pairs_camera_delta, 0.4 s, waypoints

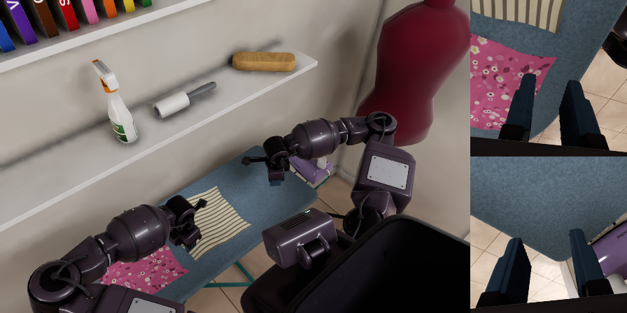R 141 74 1246, 6 55 83, -6 -83 56, 39. L -151 271 1088, 1 69 72, 74 48 -47, 26. Camera 1984, -2 -69 -72

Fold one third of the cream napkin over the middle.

R: position x=-63 y=+77 z=-19 rotation rx=-6.4 ry=-16.4 rz=-18.1 grip=-8 | L: position x=+8 y=+9 z=+25
